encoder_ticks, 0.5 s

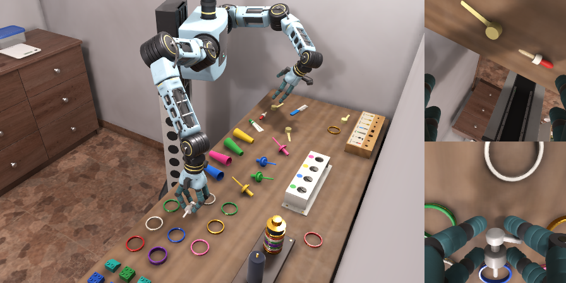R joints 33 124 -89 97 112 -39 -19, 139 -673 827, -4 -14 -99, 97 -24 0, 15, tips 19 -16 131, 19 16 131, -19 18 132, -19 -18 132. L joints 100 -5 -114 65 -52 104 -24, 381 8 930, -49 34 -80, -6 -93 -36, 112, tips 19 66 131, 19 -66 131, -19 -66 131, -19 66 131. Torso joints 666. Base. Camera 362 -1446 1665, -16 79 -59, 98 20 0
2419,3455,1036,3154,3326,1609,1834,15,19,-16,131,19,16,131,-19,18,132,-19,-18,132,3188,1994,750,2792,1459,3236,1777,112,19,66,131,19,-66,131,-19,-66,131,-19,66,131,666,0,0,2048

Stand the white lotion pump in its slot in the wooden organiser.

2423,3479,1051,3165,3333,1586,1826,15,19,-15,131,19,16,131,-19,9,129,-19,-9,129,3188,1994,750,2792,1459,3236,1777,112,19,66,131,19,-66,131,-19,-66,131,-19,66,131,666,0,0,2048
